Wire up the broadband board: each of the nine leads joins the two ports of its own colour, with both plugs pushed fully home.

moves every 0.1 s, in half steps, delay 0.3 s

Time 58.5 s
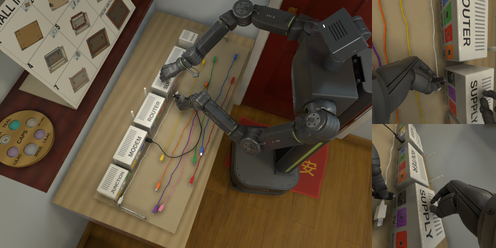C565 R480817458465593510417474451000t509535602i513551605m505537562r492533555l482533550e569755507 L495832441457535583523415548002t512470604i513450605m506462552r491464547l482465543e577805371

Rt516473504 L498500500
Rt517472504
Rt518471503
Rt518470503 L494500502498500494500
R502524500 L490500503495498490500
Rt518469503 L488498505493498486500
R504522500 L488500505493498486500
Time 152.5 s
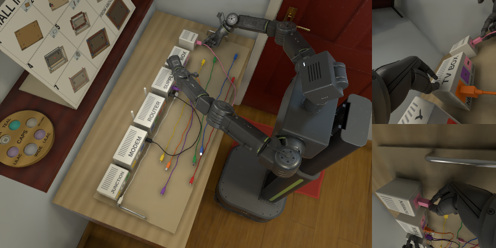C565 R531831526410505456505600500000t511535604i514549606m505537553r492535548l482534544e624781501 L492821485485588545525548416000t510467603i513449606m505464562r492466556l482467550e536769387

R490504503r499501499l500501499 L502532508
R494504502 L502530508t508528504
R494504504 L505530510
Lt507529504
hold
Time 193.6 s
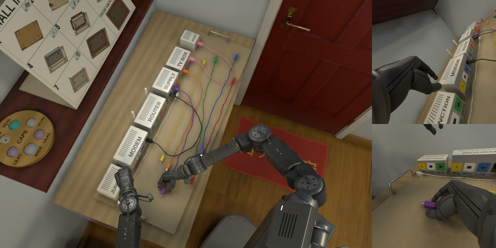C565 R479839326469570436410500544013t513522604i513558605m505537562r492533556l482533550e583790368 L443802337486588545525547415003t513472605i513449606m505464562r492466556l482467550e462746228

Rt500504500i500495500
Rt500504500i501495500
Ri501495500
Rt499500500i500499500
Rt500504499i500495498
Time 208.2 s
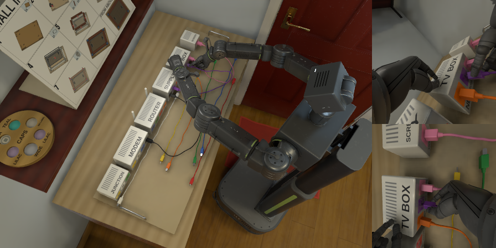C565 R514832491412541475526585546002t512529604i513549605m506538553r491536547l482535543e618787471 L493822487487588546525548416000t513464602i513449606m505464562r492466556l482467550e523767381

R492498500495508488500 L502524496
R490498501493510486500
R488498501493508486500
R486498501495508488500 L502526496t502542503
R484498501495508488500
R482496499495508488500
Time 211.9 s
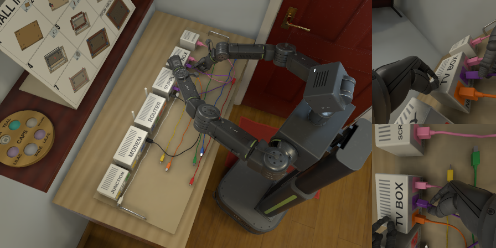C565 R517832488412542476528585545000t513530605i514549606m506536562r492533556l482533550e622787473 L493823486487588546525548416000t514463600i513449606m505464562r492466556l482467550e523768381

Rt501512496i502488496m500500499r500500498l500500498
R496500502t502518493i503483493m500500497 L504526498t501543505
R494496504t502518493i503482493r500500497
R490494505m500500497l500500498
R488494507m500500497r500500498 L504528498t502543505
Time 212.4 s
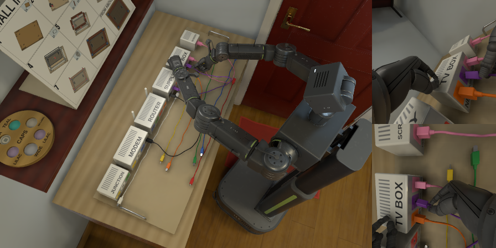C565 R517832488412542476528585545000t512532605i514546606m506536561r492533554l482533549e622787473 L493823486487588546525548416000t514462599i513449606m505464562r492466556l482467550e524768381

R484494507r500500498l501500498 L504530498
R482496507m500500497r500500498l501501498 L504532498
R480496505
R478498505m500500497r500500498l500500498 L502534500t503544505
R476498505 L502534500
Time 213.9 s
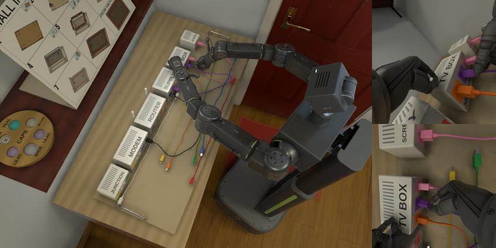C565 R516831489413542476529585545000t511534604i516547606m506537553r492534548l482535543e620786472 L493824486487588546525548416000t514459598i513449606m505464561r492466555l482467549e524769381

Lt499511505i501507498r500500498
Rt503516494r499501500
R496500500t503510497i500487495m500500502r500500501l500500501
R500502500t502498499i499499498m500499506r500499503l500499503 Lr500499499l500499499
R500502500t502490500i498507499m500498507r500499506l501498506
R502500502t502490500i498509499m500499506r500499505l500499504
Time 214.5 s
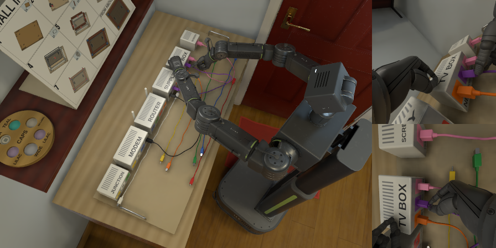C565 R516832489412542476528585545000t511534604i516547606m506537553r492535547l482535543e620786472 L493824486487588547525548416000t514458598i513450605m506464557r492466551l483467547e524769381

R515486511t501491500i498509499m500501504 Li501509498
R527474518502500498500t500496500i498507500m500500502r500500502l500500501
R531462520512500495500m499501501r500500502l501499502
R527456516522498493500 Lt499510504i501510497
R523448515531496488500t500501500i500498500r500500502e519464523
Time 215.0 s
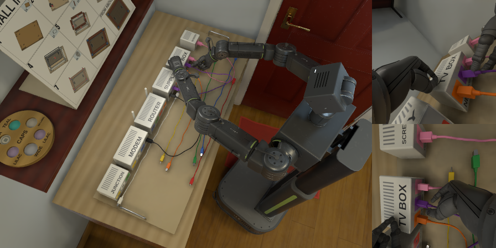C565 R518829490412542476528585546011t513523604i513556605m506536562r492534553l482533548e622786474 L493824486487587547525548416000t514459598i513450605m506464557r492466551l482466546e524769381

R523444519537496486500r500500501 Lt499509504i501507497m500499499r500499499
R529448542541496484500 Lt499510505i501509498m500499498l500500499
R536458570541496486500 Lt499511505i501508498
R544472596539496486500i500499500 Lt499510504i501510497
R545484610535498488500e525474515 Lt499508504i501508497
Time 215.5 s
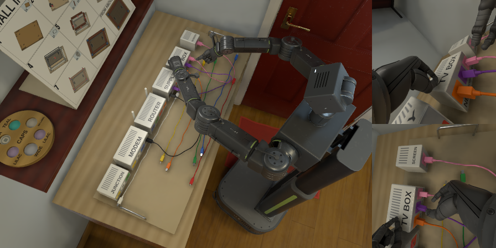C565 R524819495416553485533570563011t513523604i512557605m505537562r492534555l482532550e627779478 L493824486487587547525549416000t514458598i513450605m506463556r492465550l482466545e524769381

R543502616535498486500e519478511 Lt499510505i501506498r500500499
R537516612533498488500 Lt499511505i501504498
R526534595529498488500 Lt499513505i501503499m500500501r500500501l500500501
R512546571523498491500 Lt499514505i501505499m500501502r500501502
R501550546 Lt499511505i501511498
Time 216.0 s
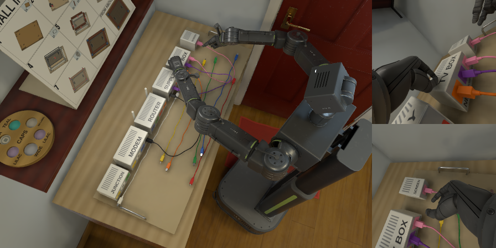C565 R533816516422563498537548580010t513523604i513556605m505537562r492534555l482532550e631774481 L493824486487587547525548416000t514457599i513449606m506463555r492465549l482466545e524769380

R494548528508500498500 Lt499510504i501512497
R493534514 Li502511497
Lt499508504i501508497m500499499r499499499l500500499
Lt499509504i501506497m500499498r500499498
Lt499511505i501504498
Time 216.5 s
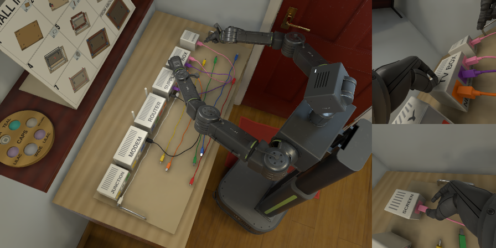C565 R535825526425566504538538585010t513523604i513556605m505537562r492534555l482532550e628777479 L493823486487587547525548416000t514458599i513451606m506464557r492466551l482466546e524769380

Lt499512505i501508499m499500500r500500499
Lt499511504i501507498m500501501r500500501l500500501
Lt500509504i502512497
Li501508497
R496506502 Li502511497m500499499r500500499l501500499
Lt499510505i501506498
Lt499512505i501508498
Li500503499m500500501r500500501l500500501
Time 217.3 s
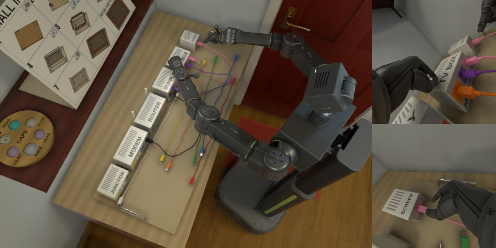C565 R535826527425566505538537585010t513523604i513556605m505537562r492534555l482532550e628777479 L493824486487587547525549416000t514458599i513450606m506463556r492465550l482466546e524769381

Lt499514505i500502499m500501502
Lm500501503r500501502l500500502
Li501506499r500501502
Lt499512505i501508499m500500502l500501502
R496508498 Lt499509504i502512497m499500500l500500501
R492518494 Lm500500499r500500499l500500499
R487526491 Li501507497m500500498r500499498
R487528491 Lt499510504i501505497m500500498l500500498
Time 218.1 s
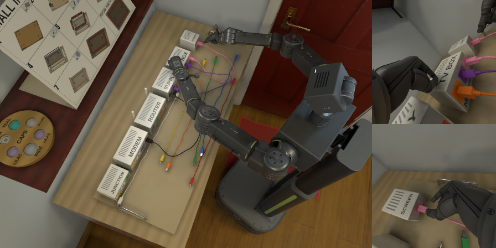C565 R534826527425566505538537585010t513523604i513556605m505537562r492534555l482532550e628778479 L493823486487587547525549416000t514458599i513451606m505463559r492466552l482467547e524769381

R490526493t500503499i501497499 Lt499511504i501504498
R492522494t501518494i503482494m500500499r500500498l500501499 Lt499512505i501507499
R494518496t500504499i501496499m500500501r499500500l500501500 Lt499509504i501508498l500500501
Rt502518494i503484494m500500499r500500499l500501499 Ll501500500
Rt501516494i502486494m500500497r500500497l500500498 Li502511497
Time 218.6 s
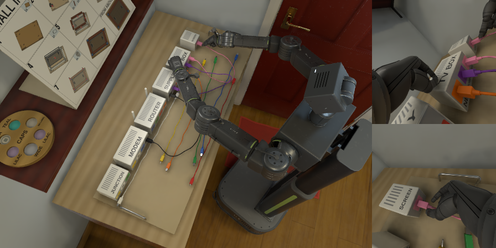C565 R532831525425566505538537585003t513528603i514551604m505537562r492534555l482532549e625780477 L493824486487587547525548416000t514458598i513450605m505463557r492465550l482466545e524769381

Rt501511496i501490496m500500497r500500497
Rt500504499i498496499m500500497l500500498
Rt499498501i497501501m500500497r500500498l501500498
Rt499500500i499499500r500500498 Lt499510505i501509498m500499499r499500499l500499499
R496510500t499499501i499500501r500501498l500501499 L502528500t499511505i501504498
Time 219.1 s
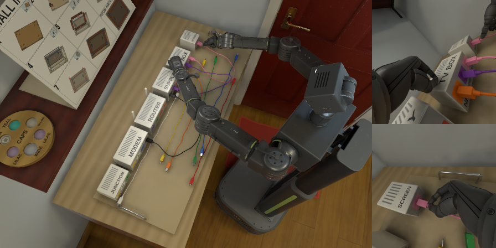C565 R532832525425565505538537585000t514536601i516544602m505537559r492534552l482533547e625781477 L493823486487587547525549416000t514459599i513451606m505463557r492465550l482466545e524769381

R494514500 L502530500t499512505i500502499m500500501r500500501l500500501
Rr500501500 Lt499513505
Rt499501500i500499500 L500530500i501507499m500501502r500501502l500501502
Rm500500501 Lt499514505i501506499m500500502r500501502
L500532500m500500502l500500502
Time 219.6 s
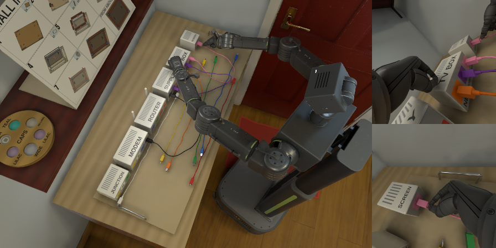C565 R532832525424565505538537585000t514535602i514544603m505537556r492534550l482534545e625781477 L493824486487587547525549416000t514458599i513449606m505463557r492465551l482466546e524770381

Lt499514505i500502499m500500502r500500502
R492512500
R488508499 Li501505499m500500501
R484506499 L500534500t499515506m500500501
R482504499 L500536500
R480506501 L500538500
R478506501 L500540500
R476508503 L500540502
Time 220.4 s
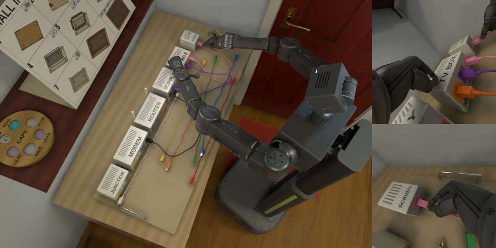C565 R532832525425565505538537585000t513536602i514544604m505537557r492535550l482534545e624781477 L493824486487587547525549416000t514458599i513450606m505463560r492466553l482466548e524770381

Ll501501501
Li501503499
R482508503 Li501506499r500500501
R488508503 L500536502
hold
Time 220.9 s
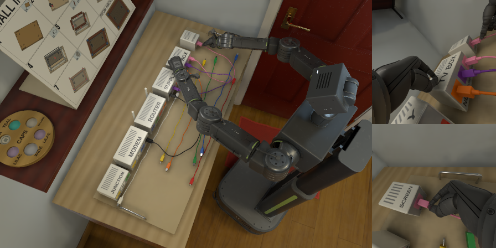C565 R532831524425566505538537585000t513535602i514545604m505537557r492535550l482534545e623781476 L494824486486587547525549417000t514457599i513449606m505463561r492466554l482467549e525771381

Li500501499
hold
hold
Li501507499
Lt499514506i501509499
R486508503 Lt499511505i502512498m500500499r500500498l500499499
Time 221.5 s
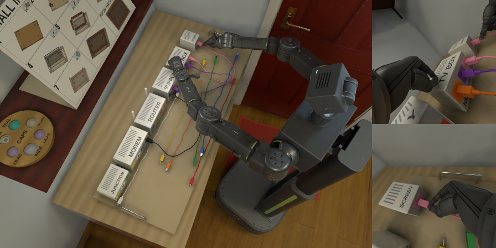C565 R532831524425566505538537585000t513535602i514545604m505537557r492535550l482534545e624781477 L494824486486587547525549416000t514457598i513448606m505463561r492466554l483467549e524770381

R488506505 Lt499512505i501505498m500500498l500500498
R486504507 L500538502i501504498r500500498l500500498
R484502507 L500542502i501503498l500500499
R482502507 L500544502t499513506i501507499
R481504509 Lt499514506i501509499
R480506507 L498544504m500500501r500500501l500500501
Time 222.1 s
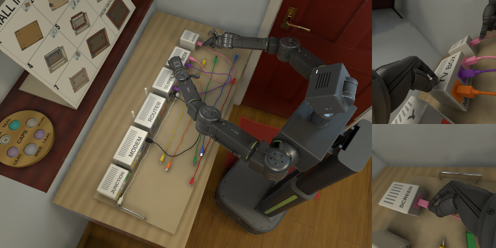C565 R532831525425566505538537585000t513535603i514545604m505537557r492535550l482534545e624781477 L494824486486587547525549416000t514457598i513448606m505463559r492466552l482467547e524771381

R480506507 Li500503498
R482508507 L498544504
R488508507 L498542504m500500501r500500501
R492508506 L498540504i501509499
Lt499514506i501512499
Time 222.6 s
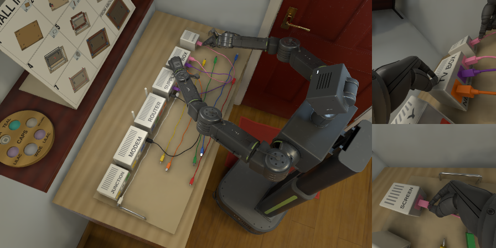C565 R532831525425566505538537585000t513535602i514545604m505537557r492535550l482534545e623780476 L494824486486587548524550417000t514456599i513448606m505463560r492466553l482467548e525771381

Lt499510504i502516497m500500499r500500499
Lt499508503i502512496m500500497r500500498l500499498
Lt499510504i501506497
Lt499510504i501504497m500500497r500500498
R490508503 L500540502t499512505i501506498m500500499r500499499
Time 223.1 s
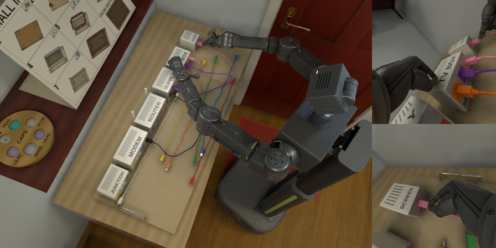C565 R532831525425566505538537585000t513535603i514545604m505537557r492535550l482534545e624780477 L494824486486587548524550417000t514457599i513450607m505463560r492466553l482467548e524771381

R494506502t500492503i499508502m500500501r500500502l500500501 L500528502i501510499
R498502500t499473505i498526504m500499503e508492506 L500512502t499511505i502513498m500500501r500500501l501501501
R508484504t500461501i498538501m500499503l501498503e521484513 L502494500t499508504i502515497r499500500l501500500
R520464505500498500500t500467499i500532499m500499503r500500502l501498503e535480518 L504476498t499508504i501506497m500500499r500500499l500500499
R526454504504488500500m500500502e541476522 L510454491t499509504i501503497
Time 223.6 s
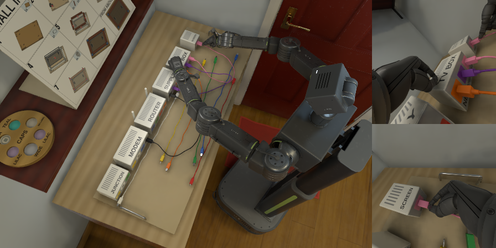C565 R532831525425566505538537585000t513531604i514548605m505537558r492535551l482534546e624780477 L494824486487587547524549416000t514457599i513450606m506463557r492465551l482466546e524770380

R526454500508478502500m500501502r500500502 L517434485t499508503i500500498m500500499
R522460497510466503500l500500501 L524428469t499508502i499495500m500500505r500500502l500501502e466430466
R516466495512460503500r500500501 L521436455500498500500
R508478496510468503500l500501501 L514460461
Rr500499501 L507480476r500500502l500500501
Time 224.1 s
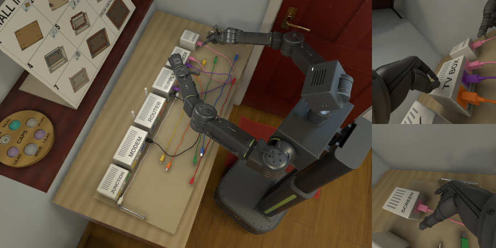C565 R535824526424566501531535588054t512494604i513585605m505536562r492534554l482532549e633776481 L495816486487588545525547415000t513467603i514454604m506463557r492465550l482466546e518759376

Lm500500501l501500501
Lr500500502l501500501
Ll500500501
R502496496 L502498496l500500502
R502490492504490502500 L497490478r500501501
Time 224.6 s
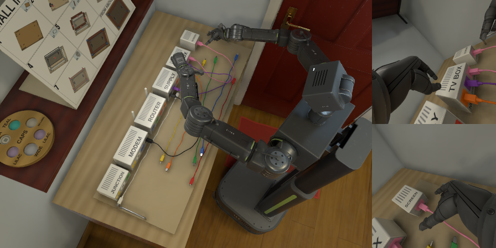C565 R536821526424565491516531594055t512493604i513585605m505537562r492534555l482533550e637774482 L497810481487588545526547416003t512472604i513449605m506463562r492466554l482467548e514754371

R503480486508476502500 L491482454
R498476472512462503500 L484476433
R490476459514456503500 L477476421
R479480441514452503500 L473478419
R468484428516452503500 L471480418
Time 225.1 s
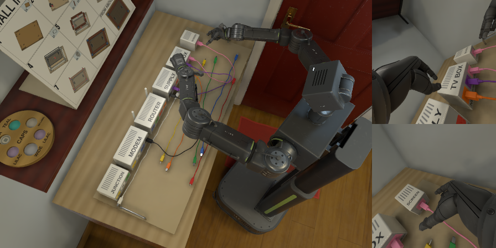C565 R537819524425564485505528596055t512493604i513585605m505537562r492534556l482533550e640773483 L496808475486588545526547416003t512472604i513449605m506463562r492466555l482467550e511752366

R457490410514452505500e488496499 L471484418500500500500
R448494395514452505500e476498497 L471486418
R443496383514454503500 L471490418
R441500377514458503500 L471492416
R438502373512460503500 L469494416
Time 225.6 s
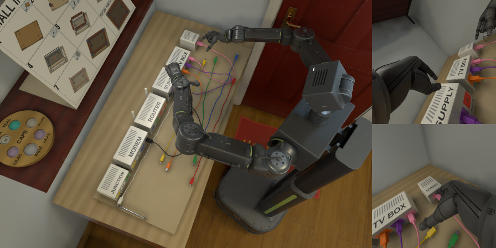C565 R530816508431565468472517594055t512493604i513585605m505537562r492534556l482533550e640772483 L490803459486588545526547416003t512472604i513449605m506463562r492466555l482467550e505749349

R436506374512464503500e445512485 L469494418
R436508372510466503500 L473496423
R436510372510468503500 L476498427
R438512373508470502500 L478498435
R438512373508472502500 L481498443
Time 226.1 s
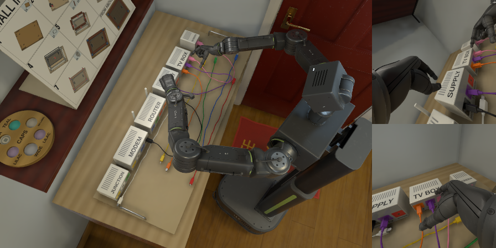C565 R517817482441568456446508584055t512493604i513585605m505537562r492534556l482533550e630775480 L483802442486588545526547416003t512472604i513449605m506463562r492466555l482467550e502747333

R438514373508472502500e426514462 L485500455
R438514373508474504500e423512458 L488500463
R441516375506476504500 L492498474
R426516366504476504500i506490505
R430512374504478502500i507481509
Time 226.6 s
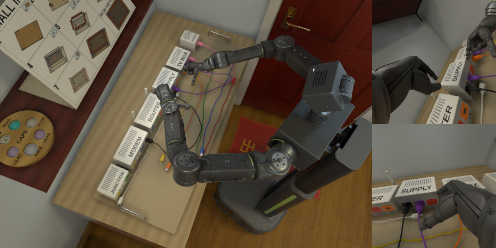C565 R506820460449571451433502574059t512493604i507594601m505537562r492534556l482533550e618779475 L480802431486588545525547416003t512472604i513449605m506463562r492466555l482467550e503747323

R452510395i508474512
R475510423i508470513
Ri509466513
Ri509461513
Ri509459512
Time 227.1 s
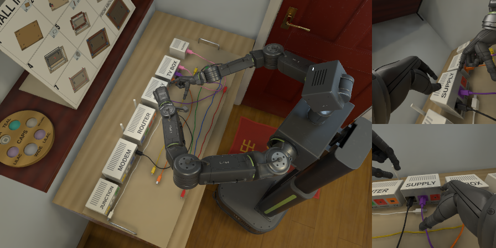C565 R495822442450571450428499570064t512493604i508604595m505537562r492534556l482533550e606783466 L478802429486588545526547416003t512472604i513449605m506463562r492466555l482467550e503747321

Ri510457512
hold
Ri510458511
hold
Ri509458510 L498500492
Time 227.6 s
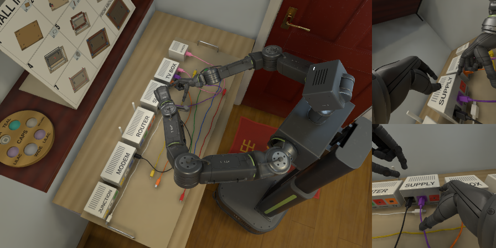C565 R494822441450571450428498569062t512493604i509600598m505537562r492534556l482533550e606783465 L479802430486588545526547415003t512472604i513449605m506463562r492466555l482467550e503746321

L495500488
hold
Ri506460507
Ri506465506
Ri497513498
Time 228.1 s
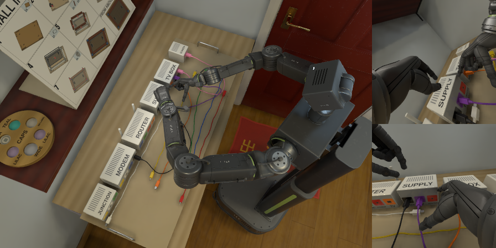C565 R494822441450571450428498569059t512493604i513594602m505537562r492534556l482533550e606783465 L478802429486588545526547415003t512472604i513449605m506463562r492466555l482467550e503747321

Ri496525498
Ri496523497
Ri496511497
B499502499
B497508500
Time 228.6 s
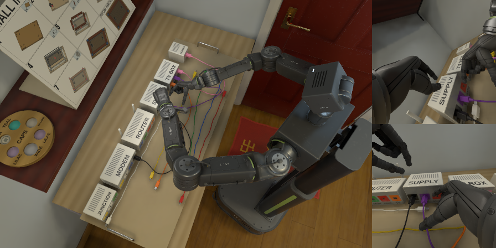C565 R494823437453571447425500566053t513493604i515582606m505537562r492534556l482533550e605783465 L478802428486588545526547416003t512472604i513449605m506463562r492466555l482467550e503747320

B494517500
R502498496500500500500 B491525499
B488532498
R500498494 L500498494 B486538499
B484544499
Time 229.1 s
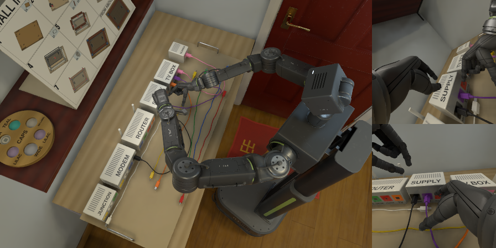C565 R492823431453571447425500566053t513493604i513582606m505537562r492534556l482533550e602783458 L476802422486588545526547415003t512472604i513449605m506463562r492466555l482467550e500747314

B481549498
B480554498
B479558498
B477561498
B476563498
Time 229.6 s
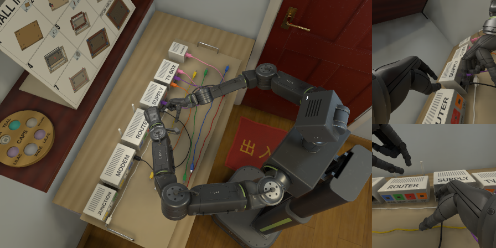C565 R483823407453571447425500566053t513493604i513582606m505537562r492534556l482533550e594783433 L467802398487588545525547415003t512472604i513449605m506463562r492466555l482467550e491746290

B476565498
B476565498
B477563498
B477561498
B478559498
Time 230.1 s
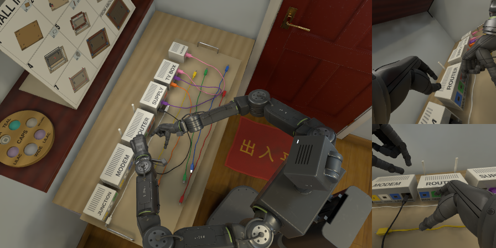C565 R470823373453571448426500567053t513493604i513582606m505537562r492534556l482533550e581783399 L453802364487588545524547415003t512472604i513449605m506463562r492466555l482467550e477746256

B479556498
B481551499
B483545499
B486539499
B488533499
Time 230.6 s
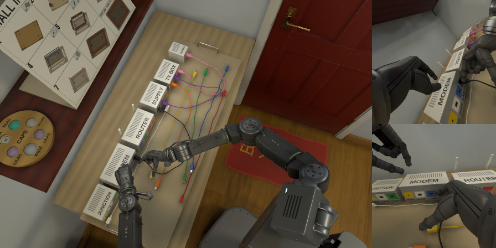C565 R458823342452571448426500567053t513493604i513582606m505537562r492534556l482533550e569783368 L441802333488588546524547415003t512472604i513449605m506463562r492466555l482467550e464746226

B490526499
B493519499
B496511499
hold
hold
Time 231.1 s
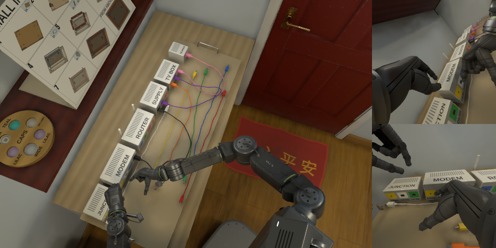C565 R451823326452571448426500568053t513493604i513582606m505537562r492534556l482533550e563783351 L435802317488588546524547415003t512472604i513449605m506463562r492466555l482467550e457746210

hold
hold
hold
R502498498 B500502500
B500512502
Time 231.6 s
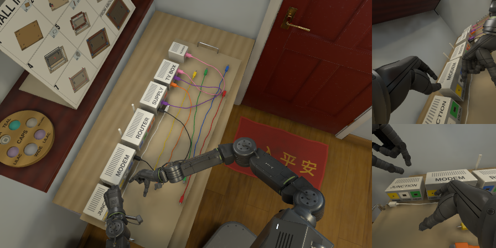C565 R451823326452571448426500568053t513493604i513582606m505537562r492534556l482533550e562783350 L435802317488588545523547415003t512472604i513449605m506463562r492466555l482467550e457746209

B499526504
B498537506
B498540507
B498534507
B499521504
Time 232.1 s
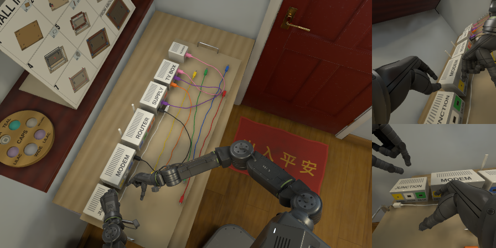C565 R444823318452570447426500567053t513493604i513582606m505537562r492534556l482533550e555783343 L428802309487588545524547415003t512472604i513449605m506463562r492466555l482467550e451746200

hold
hold
hold
hold
hold
